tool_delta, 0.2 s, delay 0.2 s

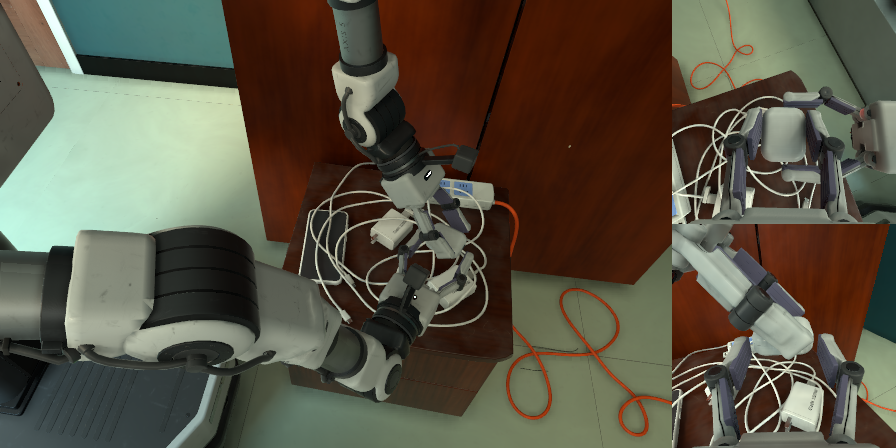R 160 618 425, 54 0 84, 84 1 -54, 66. L 169 591 430, 56 74 -37, -55 -1 -84, 44. Camera 1176, 0 79 61, 100 0 0

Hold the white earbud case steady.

R500500508500500500500 L500500500500500500491
